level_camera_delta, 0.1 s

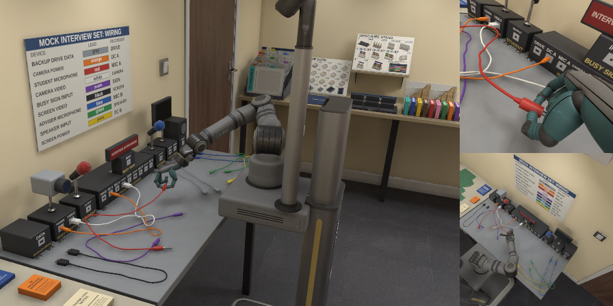R -222 743 1510, -5 90 -42, -99 -1 10, 3, tips 15 27 90, 15 48 91, 6 38 53. Base. Camera 806, 1 36 93, 100 -4 0

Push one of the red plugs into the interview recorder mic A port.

R504538526500495499497t502516491i504484490m500500500 B500500500
